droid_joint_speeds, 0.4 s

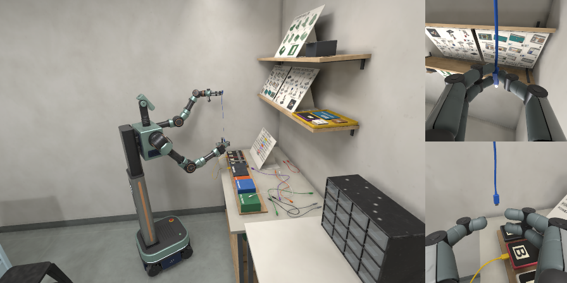R joints 32 3 75 71 -57 26, 724 -79 1024, 62 77 -14, 78 -62 0, 24, tips 0 -21 129, 12 20 131, -12 20 131. L joints 86 -10 57 39 -60 -113, 774 -13 1491, 73 -68 0, 68 73 0, 3, tips 0 10 145, 12 -10 146, -12 -10 147. Torso joints 701. Base. Camera -334 -1764 1800, 46 82 -35, 86 -51 -8

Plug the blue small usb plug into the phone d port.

[0.00, 0.00, 0.00, 0.00, 0.00, 0.00, 0.81, 0.000, 0.000, 0.000, 0.000, 0.000, 0.000, 0.000, 0.000, 0.000, 0.00, 0.00, 0.00, 0.00, 0.00, 0.00, 1.00, 0.000, 0.000, 0.000, 0.000, 0.000, 0.000, 0.000, 0.000, 0.000, 0.000, 0.000, 0.000, 0.000]
